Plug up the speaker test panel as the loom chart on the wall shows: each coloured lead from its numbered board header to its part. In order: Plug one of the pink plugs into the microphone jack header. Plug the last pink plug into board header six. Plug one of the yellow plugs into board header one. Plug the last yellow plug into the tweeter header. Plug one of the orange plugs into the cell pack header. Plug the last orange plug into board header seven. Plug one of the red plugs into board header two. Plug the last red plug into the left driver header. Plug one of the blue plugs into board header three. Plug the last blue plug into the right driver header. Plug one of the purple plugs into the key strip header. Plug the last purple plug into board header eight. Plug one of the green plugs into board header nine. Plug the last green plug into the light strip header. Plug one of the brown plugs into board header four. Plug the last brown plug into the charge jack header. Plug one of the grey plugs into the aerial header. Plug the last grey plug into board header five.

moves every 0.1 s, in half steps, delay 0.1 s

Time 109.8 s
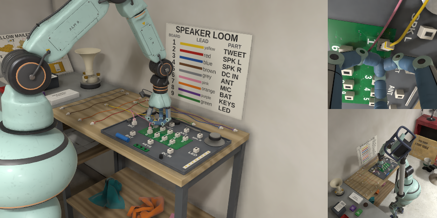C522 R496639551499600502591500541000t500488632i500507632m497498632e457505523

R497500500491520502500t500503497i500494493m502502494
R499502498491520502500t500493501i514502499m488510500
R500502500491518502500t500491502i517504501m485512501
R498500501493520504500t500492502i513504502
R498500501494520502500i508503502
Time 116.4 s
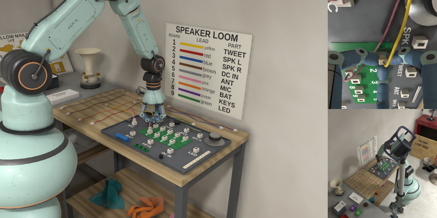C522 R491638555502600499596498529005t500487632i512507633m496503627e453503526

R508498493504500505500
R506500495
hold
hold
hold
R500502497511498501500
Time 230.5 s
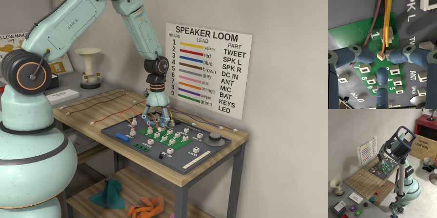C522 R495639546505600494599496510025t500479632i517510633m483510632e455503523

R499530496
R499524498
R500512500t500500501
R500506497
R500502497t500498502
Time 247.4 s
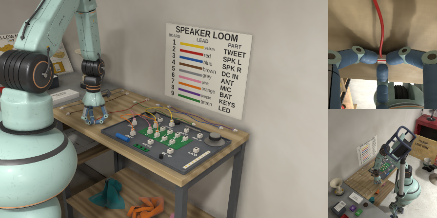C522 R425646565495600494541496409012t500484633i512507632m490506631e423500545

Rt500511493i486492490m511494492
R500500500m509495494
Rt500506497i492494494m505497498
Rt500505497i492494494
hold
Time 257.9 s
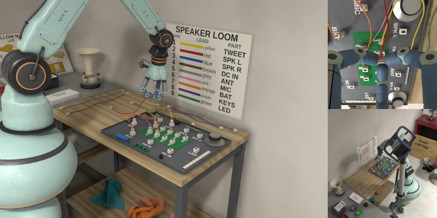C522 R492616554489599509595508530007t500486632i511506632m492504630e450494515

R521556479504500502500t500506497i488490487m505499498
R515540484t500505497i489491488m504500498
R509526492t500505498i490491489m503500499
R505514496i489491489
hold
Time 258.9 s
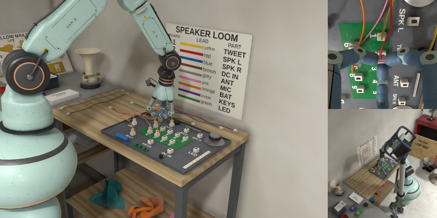C522 R496632550487598512595509530008t500486632i511506632m492505630e458502517

R495548504
R497542503t500508495i490494493m506496495
R498534501503502500500
R503520497
R506508492500500500500
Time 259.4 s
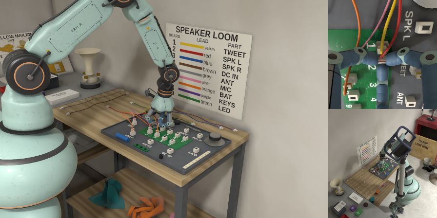C522 R496641551486598513595509529007t500486632i511507632m493505630e462508519

R506502492i489493493m506496496
R508502493t500509495i488493491m507495495
R508502493t500510494i487492490m509494493
R506502495i486492489m509494493
R508500493497500497500t500511494
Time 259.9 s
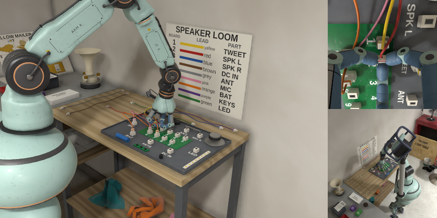C522 R497642549486598513595509530006t500486632i511506632m494504629e463508519

R508498493493500492500
R508496493490500488500
R509494492487500485500t500511493i485491489m508495493
R509494492483500483500
R509494492481500482500
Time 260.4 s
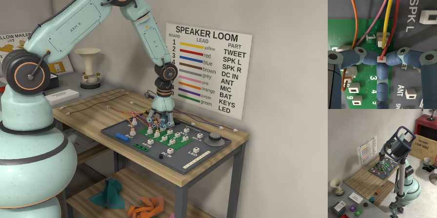C522 R498641548497600502596502529002t500487632i508508632m497502629e460506521

R506494498486500483500t500509495i489491491m504497495
R503496500490500488500t500507496i493491494m502499498
R500498500493500492500
Ri494491495
R497500503t500507497
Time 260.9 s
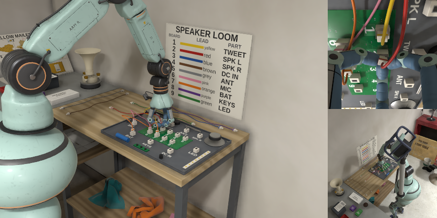C522 R499640547507600494596495529002t500487632i506509631m497502629e457505524

R492500507
R492498507
R495494504501500502500m502499498
R500490500507500508500i495491495
R503488497510500512500t500506497i496491496m501499499
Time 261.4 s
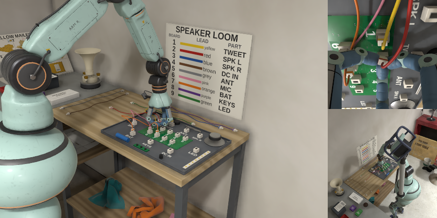C522 R498639548504600496596497529002t500487632i506509632m496502629e456504523

R505490496509500511500
R506494495i496492496
R506496495m501500499
R506498495i497492496
Rt500505497
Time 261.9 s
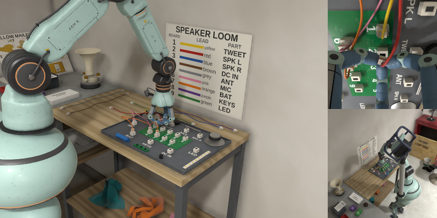C522 R499637547500600500596500529003t500487633i506509632m496502630e457504521

Ri497492497
Rm500500499
hold
R500500500500498500500
R502502499504490507500
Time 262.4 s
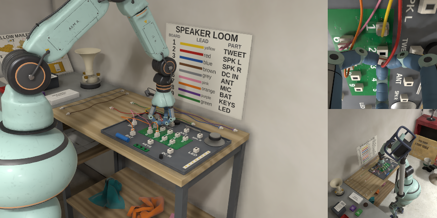C522 R500637547500600500596500530004t500487633i506509632m495503630e458504521

R503502497510482515500
R503504497514478519500
R503506497514478519500
R504510499514476519500
R504510499513478518500
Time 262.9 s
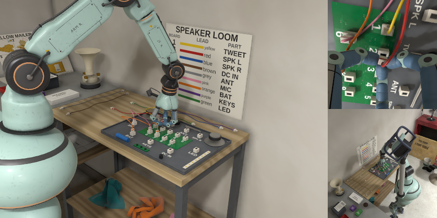C522 R500639547482598510587511549004t500487633i506509632m495503630e464508517

R502508499506488510500
R499506498
R500504500
R500502500500500500500
hold
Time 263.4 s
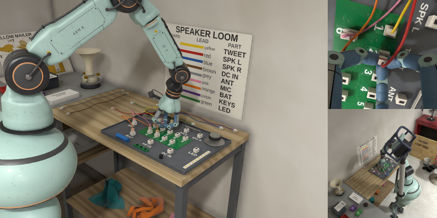C522 R500640547477597511583514554004t500487633i506509632m495503630e466511517

hold
R501500502
hold
R501502502
R500504500
hold
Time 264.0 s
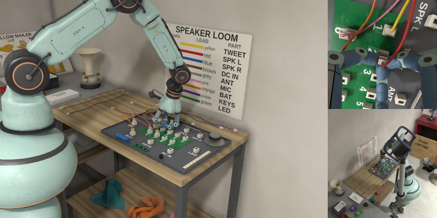C522 R500640547477597511583513554004t500487633i506509632m495503629e466511517

hold
R498504501
R498506501
R498506501t500506497i496492496m502499499
R500508500t500507496i495491494m503498498
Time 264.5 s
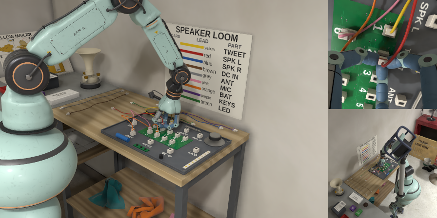C522 R500641547477597511583513554003t500487632i506509632m495502629e467512517

Rt500508495i493490493m505498497
R497510500
Rm504498497
R498512501
Rt500509495i493490493m504498497
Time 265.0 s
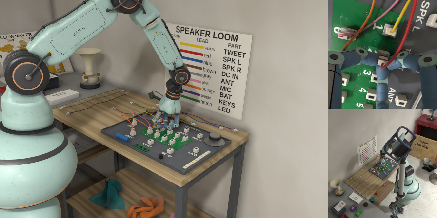C522 R500641547478597511583513554002t500488632i505509631m497502628e467512517

R496512501
Ri492489493m505497497
hold
R496514501
hold
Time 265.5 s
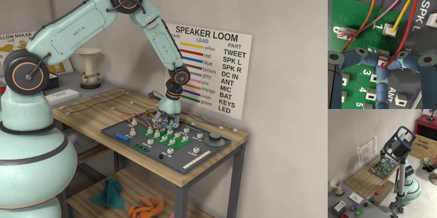C522 R500641547478597511584513554002t500488632i505509631m497502628e467512517

Rm504498497
hold
R497508503
R497486503501500502500
R497456503
R488426510500500500500t500507496i495491495m503499498
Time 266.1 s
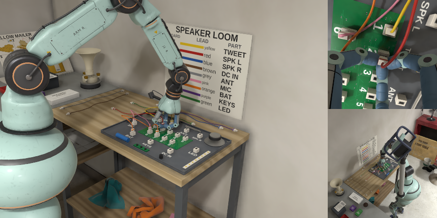C522 R500639547478597511583513554002t500488632i505509632m496502629e465509517

R476414518t500506497i497492496m501500499
R463414527500500500500
R454420532500506500500
R439432534497522497500
R427444535493540492500
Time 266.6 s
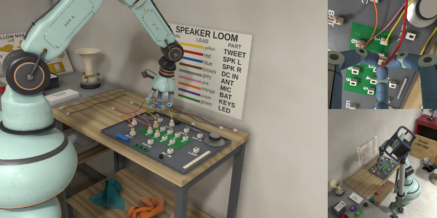C522 R491617553480597512586511550003t500487633i505509632m496502630e448492515

R415462534491554489500t500506497i497492496
R407478533489562491500i496492496
R404492530488564492500
R403502529486566493500i497492496
R400512526485568495500
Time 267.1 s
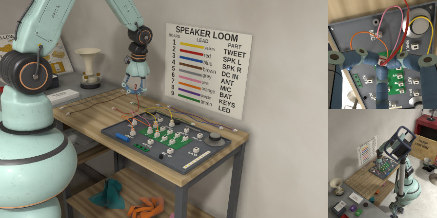C522 R467609562495600508600505498003t500487633i505509632m495502630e429482515

R402520519483566496500m501500499
R409530511485566497500t500505497i497492497
R411540501484566500500
R419552489484566503500
R426562479484566506500
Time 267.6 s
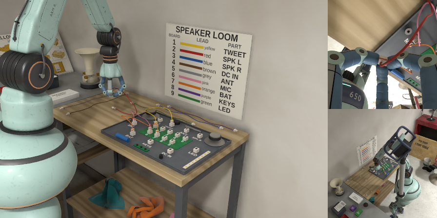C522 R441617564500600493580496440003t500487633i506510632m495502630e422484525

R437570473487558506500
R447576469491546505500
R459582472494528502500m501500500
R472580480497510503500
R482566489i497493496
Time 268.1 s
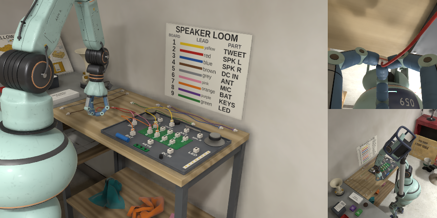C522 R426638556492598485549491414004t500487633i506510633m495503630e424496540

R493544495
R499524498t500504498i498493497m500501500
Ri499494498m499501501
Rt500504498i498493498m500500499
Rt500506497i495491496m503498498
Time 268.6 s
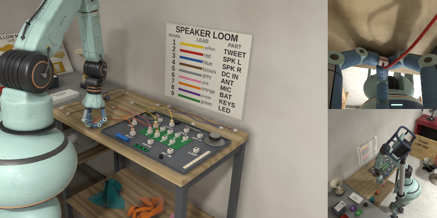C522 R425646555491598485549491413004t500488632i506510632m495503630e426500544

Rt500507496i494490494m505498496
R500500500
Rm504498497
hold
hold
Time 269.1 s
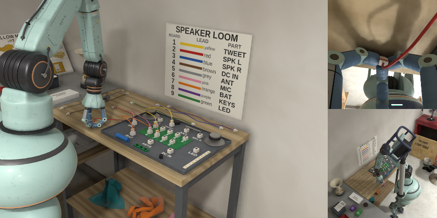C522 R425646555491598485549491413003t500488632i505510632m496502629e426500544

R500500500
hold
hold
hold
Rt500506497i494493495
Rt500503499i498496498m501499499
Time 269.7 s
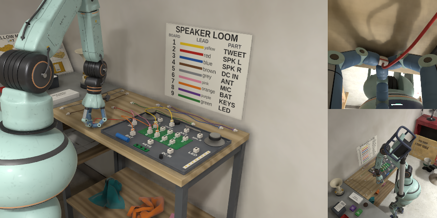C522 R425646555491598485549491414003t500488632i505510632m496502629e426500544

Rt500499500i501500500m499500500
Rt500497500i503501500m497501500
Rt500495500i505502500m495502500
Rt500491500i511503500m489506501
Ri511501501m490506503
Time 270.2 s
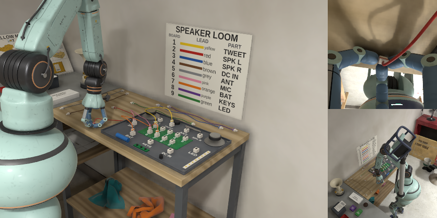C522 R425646555491598485549491414014t500482633i510512632m490504630e426500544

Rt500497500i507499501m492505503
Rm496503502
Ri501498500
Rt500501500
hold
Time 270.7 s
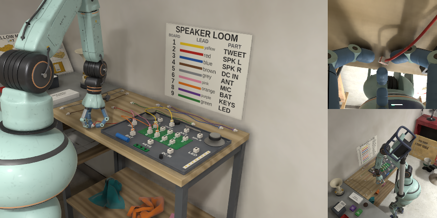C522 R425646555491598485549491414025t500479633i518511633m483510632e426500544

hold
hold
hold
hold
R500498500
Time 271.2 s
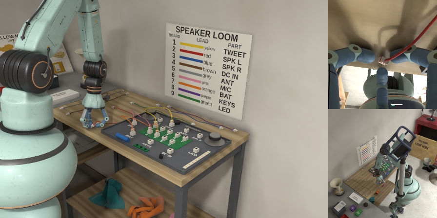C522 R425646555491598485549491414025t500479633i518510633m483510632e426500544

R500492500
R500484500
R505482506505508496500
R510484512509516495500
R513486515510518494500
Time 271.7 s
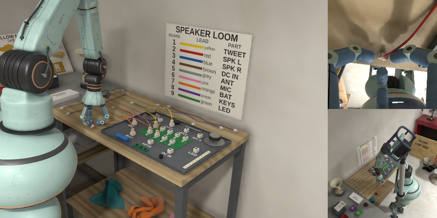C522 R426642557492599489544493411025t500479633i518510633m483510632e425497541

R514486517509518492500
R509492511506512495500
hold
hold
R494508490500520497500
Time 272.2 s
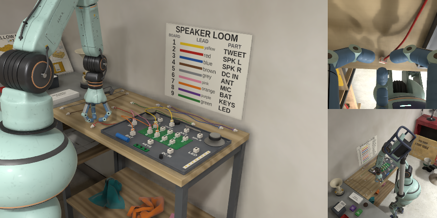C522 R428640559495600494536496407025t500479633i518510633m483510632e424495539

R487518482502540496500
R488526484500546494500
R492526488499540496500
R496516495500524497500
R499506498500508500500
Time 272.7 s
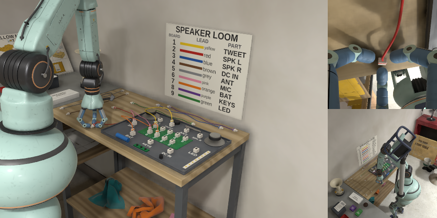C522 R426646556497600495503495400025t500479633i518510633m483510632e425498542

R500502500500502500500
R500500500
hold
Rt500505500i496498500m504498500
hold
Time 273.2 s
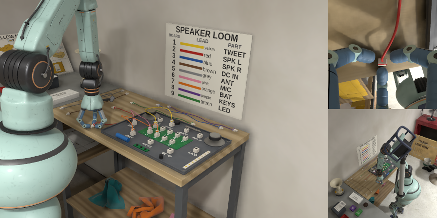C522 R426646556497600495502495400023t500480633i517510633m483509632e425498542

Rt500505500i496498500m504498500
Rt500504500i496497500m504498500
Rt500504500i496497500m504498500
Rt500499500i499500500m501500500
Rt500502497i495498496m505497496
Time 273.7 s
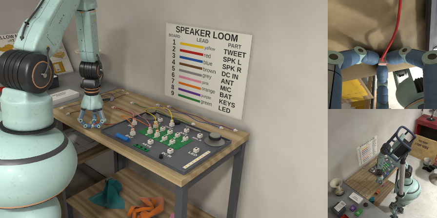C522 R426646556497600495502495400014t500486633i513507633m487507633e425498542

Rt500503497i495497496
Rt500505497i494496496m506496496
Rt500505498
Rt500505497i494495496m505497498
Rt500506497i493495495
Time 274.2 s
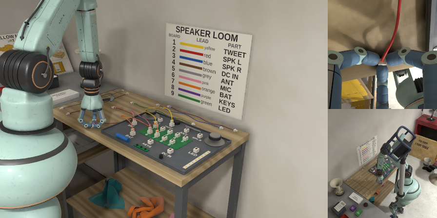C522 R426646556497600495502495400010t500487632i511507632m490505630e425498542

Ri492494495m505497498
R501498502t500507496i492494494m506497497
R501478502i491493494
R504454502500498500500t500508495i491492493m507496496
R514428507502486499500t500506496i492493494m505497497
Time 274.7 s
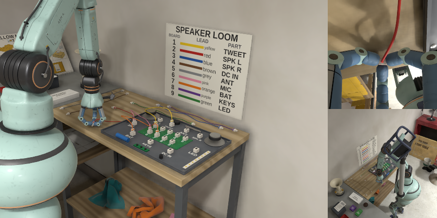C522 R426641556497600496503496400008t500487632i511507632m491505631e423494538

R526412515502472499500
R540414521503454497500t500507495i491492492m506496495
R551424528506438495500t500509494i490491491m508496494
R560438530506434495500i489490490m509495493
R569446525506432495500
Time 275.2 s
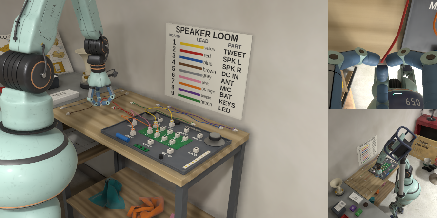C522 R438619562502600500547499412008t500487632i511507631m491505631e420482522

R578456517507432496500t500509494
R585466506506432498500m508495494
R590476496507432499500
R594482490508430501500
R593490482508430501500
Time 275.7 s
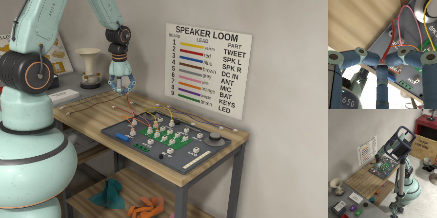C522 R461610564499600509591504458007t500487632i511507631m492505631e427481515

R591496479508430501500
R592502475507430502500i490489491
R591508471505432503500
R591520461505442503500
R585534455504458502500
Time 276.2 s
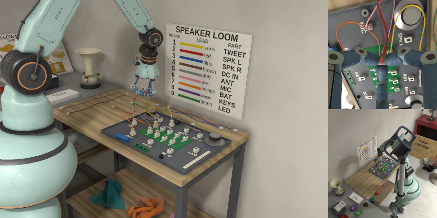C522 R486612557489599512598509519007t500487632i511506631m492505631e443488514

R568556459503476500500
R546572468
R522564483499498498500
R506546495
R499524498t500508494i492490492m505496496
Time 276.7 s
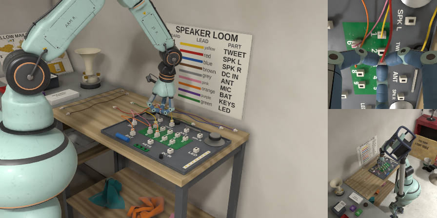C522 R497627550487598512595509530007t500487632i511506631m492505631e456499516

Rt500507495i493491494m503498498
hold
hold
R497516503497500497500m503498498
R494532505495500494500
